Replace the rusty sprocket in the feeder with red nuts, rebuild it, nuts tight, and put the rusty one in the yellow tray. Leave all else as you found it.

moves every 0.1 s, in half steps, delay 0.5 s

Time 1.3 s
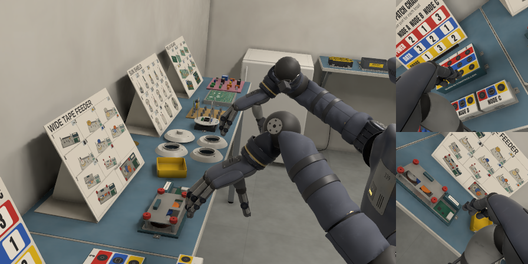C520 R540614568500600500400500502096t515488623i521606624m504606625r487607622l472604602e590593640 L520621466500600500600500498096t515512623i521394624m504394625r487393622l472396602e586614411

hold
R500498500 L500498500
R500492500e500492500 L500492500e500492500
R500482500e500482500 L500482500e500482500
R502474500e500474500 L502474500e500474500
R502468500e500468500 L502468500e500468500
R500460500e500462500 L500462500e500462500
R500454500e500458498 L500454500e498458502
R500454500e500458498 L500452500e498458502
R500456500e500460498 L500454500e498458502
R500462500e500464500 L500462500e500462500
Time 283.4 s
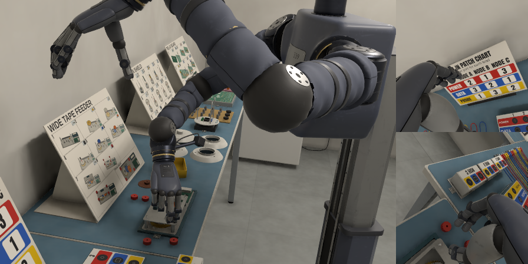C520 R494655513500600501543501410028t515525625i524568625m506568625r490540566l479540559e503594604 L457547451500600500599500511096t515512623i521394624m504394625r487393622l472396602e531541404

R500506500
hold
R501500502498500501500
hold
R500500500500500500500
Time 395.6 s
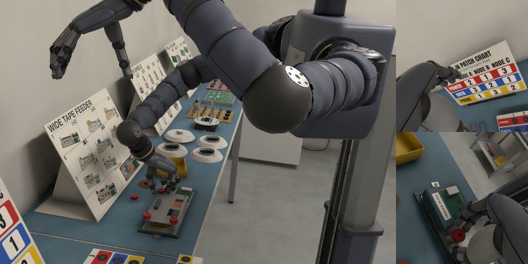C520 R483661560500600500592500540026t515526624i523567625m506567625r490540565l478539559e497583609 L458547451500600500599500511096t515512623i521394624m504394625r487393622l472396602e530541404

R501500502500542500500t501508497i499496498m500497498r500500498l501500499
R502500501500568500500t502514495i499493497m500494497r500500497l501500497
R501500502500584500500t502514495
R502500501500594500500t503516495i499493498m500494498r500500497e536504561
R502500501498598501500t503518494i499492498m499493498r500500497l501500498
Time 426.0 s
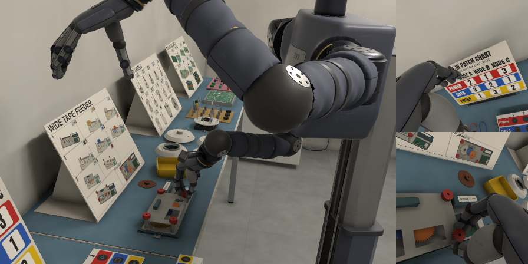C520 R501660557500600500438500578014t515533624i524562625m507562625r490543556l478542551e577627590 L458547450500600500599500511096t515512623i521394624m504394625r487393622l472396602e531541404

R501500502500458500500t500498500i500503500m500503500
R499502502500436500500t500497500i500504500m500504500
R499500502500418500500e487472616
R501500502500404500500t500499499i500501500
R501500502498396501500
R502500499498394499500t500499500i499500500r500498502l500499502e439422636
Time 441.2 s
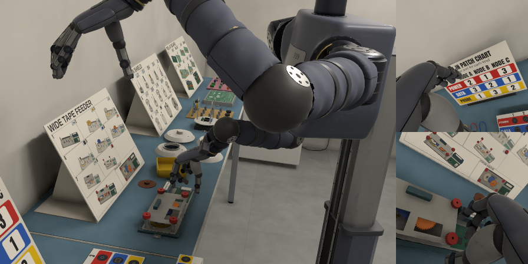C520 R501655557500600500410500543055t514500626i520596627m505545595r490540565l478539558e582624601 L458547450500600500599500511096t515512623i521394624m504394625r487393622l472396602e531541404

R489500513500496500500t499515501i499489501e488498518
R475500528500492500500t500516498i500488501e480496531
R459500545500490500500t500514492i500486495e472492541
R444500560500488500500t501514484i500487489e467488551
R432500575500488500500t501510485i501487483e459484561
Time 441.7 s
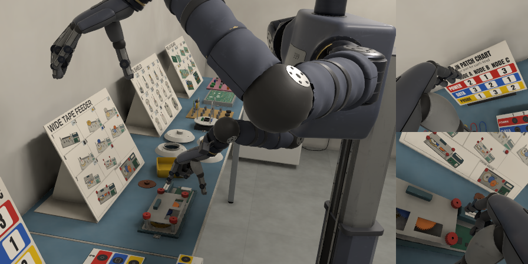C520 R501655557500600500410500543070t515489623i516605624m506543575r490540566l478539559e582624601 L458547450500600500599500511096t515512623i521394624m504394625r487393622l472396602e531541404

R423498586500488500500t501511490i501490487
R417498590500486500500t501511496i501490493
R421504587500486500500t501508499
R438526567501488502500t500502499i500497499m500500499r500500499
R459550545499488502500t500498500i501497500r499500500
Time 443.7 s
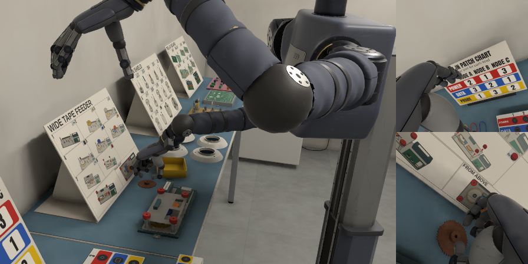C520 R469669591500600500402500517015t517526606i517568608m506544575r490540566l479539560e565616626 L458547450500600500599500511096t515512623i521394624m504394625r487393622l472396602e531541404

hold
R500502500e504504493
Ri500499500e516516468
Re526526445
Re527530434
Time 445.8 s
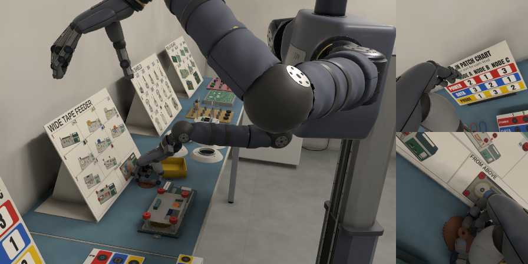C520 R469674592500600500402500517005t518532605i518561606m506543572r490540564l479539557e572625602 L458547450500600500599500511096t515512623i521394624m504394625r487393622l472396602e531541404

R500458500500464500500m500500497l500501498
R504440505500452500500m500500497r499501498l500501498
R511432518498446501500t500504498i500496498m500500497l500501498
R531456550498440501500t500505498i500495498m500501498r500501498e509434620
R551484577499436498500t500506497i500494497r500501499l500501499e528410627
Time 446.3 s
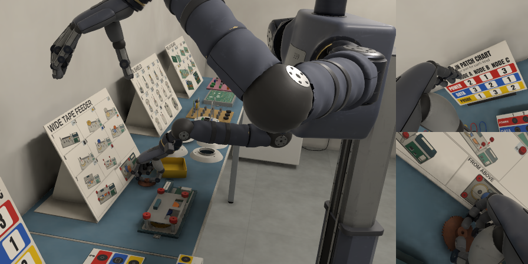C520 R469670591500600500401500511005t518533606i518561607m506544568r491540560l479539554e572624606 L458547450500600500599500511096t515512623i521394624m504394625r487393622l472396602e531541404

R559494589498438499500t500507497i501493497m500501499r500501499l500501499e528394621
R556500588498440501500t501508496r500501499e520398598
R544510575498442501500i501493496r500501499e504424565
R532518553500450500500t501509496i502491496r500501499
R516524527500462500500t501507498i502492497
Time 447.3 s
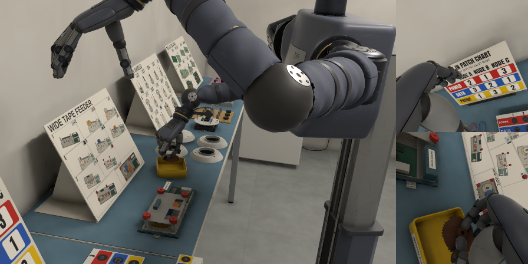C520 R486662618500600500438500421005t517533606i519561607m506545563r490542556l478542551e574593650 L458547451500600500599500511096t515512623i521394624m504394625r487393622l472396602e531541404

hold
hold
R501502502
R501504504
R501510504
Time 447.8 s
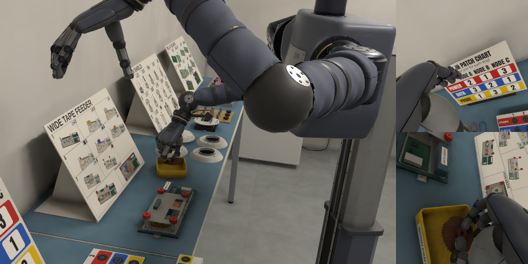C520 R486664618500600500443500418005t518533606i518561608m506545563r490543556l478542551e572593650 L458547451500600500599500511096t515512623i521394624m504394625r487393622l472396602e531541404

R501518502
R500522500
R500524500
R500524500
R500522500
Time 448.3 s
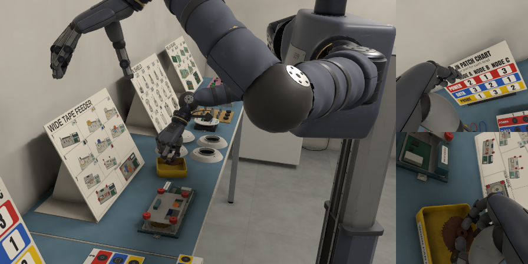C520 R486665619500600500443500418005t518533606i518561608m506545563r490542557l478542551e572594650 L458547451500600500599500511096t515512623i521394624m504394625r487393622l472396602e531541404

R500516500
R500508500
hold
hold
R500498500t500503499i500497499
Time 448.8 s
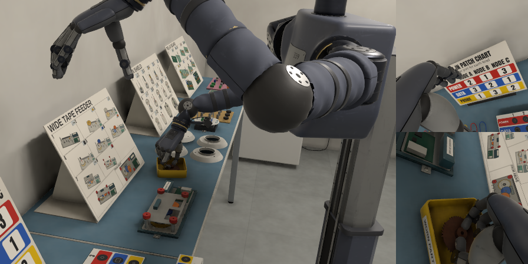C520 R486671619500600500443500418005t518533606i518561608m506545563r490542557l478542551e571597647 L458547451500600500599500511096t515512623i521394624m504394625r487393622l472396602e531541404

Rt500501500i500499500
R500496500t500499500i500501500
R500494500t500497500i500502499
R500490500t500496500i500503499
R500482500t500495500i500504500m500500501
R502468499t499493501i499507500m500499505r500499504l500499501
R502454499t499495500m500500506l501498505
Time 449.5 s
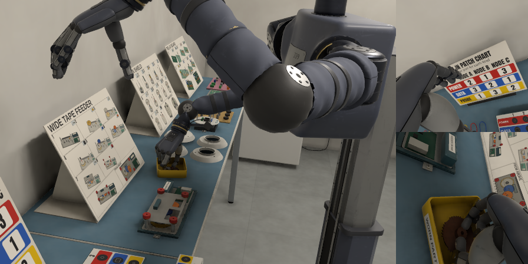C520 R486672619500600500443500418006t517532606i518562608m506545563r490542557l478542551e571598647 L458547451500600500599500511096t515512623i521394624m504394625r487393622l472396602e531541404

R502434499i499504500m500500506l500498504
R501416498m500500506r500498504l501498504
R507408488m500499505r500498504l501498503
R510408478
R510424478r500500502l500500502
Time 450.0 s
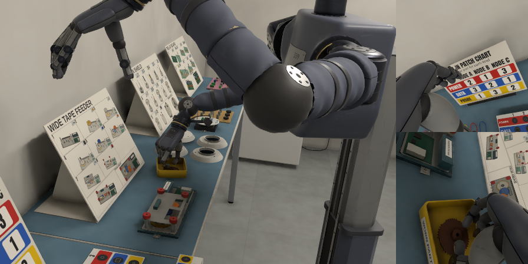C520 R486666619500600500443500418016t517525607i517568607m506544566r490542559l478541552e572594650 L457547451500600500599500511096t515512623i521394624m504394625r487393622l472396602e531541404

R510444483m500500501r500500502
R506470490
Rr500501501l500501501
hold
hold
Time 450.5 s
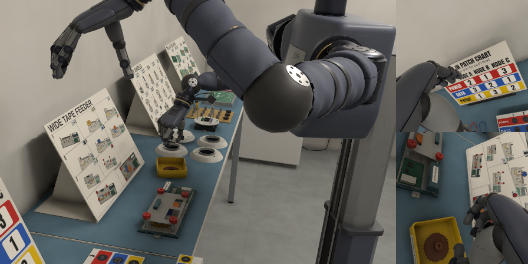C520 R488643616499600500443500418019t517523606i517570607m506543574r490540564l479538557e575583656 L458547451500600500599500511096t515512623i521394624m504394625r487393622l472396602e531541404

Rl500500501
R500498500
hold
R500500500
hold
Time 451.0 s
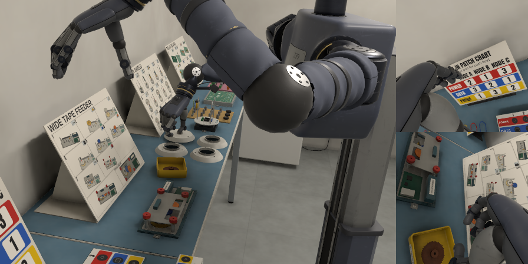C520 R489638614500600500443500418019t517523606i517570607m506543574r491541566l479539559e576581657 L457547451500600500599500511096t515512623i521394624m504394625r487393622l472396602e531541404

hold
hold
hold
hold
hold
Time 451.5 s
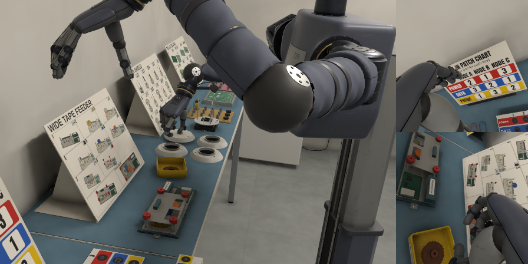C520 R489638614500600500443500418019t517523606i517570607m506543574r491541566l478539560e576581657 L458547451500600500599500511096t515512623i521394624m504394625r487393622l472396602e531541404

hold
hold
hold
hold
hold
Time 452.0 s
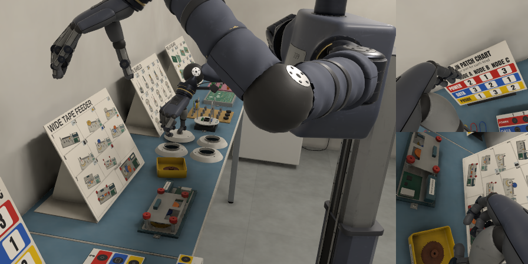C520 R489638614500600500443500418019t517523606i517570607m506543574r491541566l478539560e576581657 L458547451500600500599500511096t515512623i521394624m504394625r487393622l472396602e531541404

done
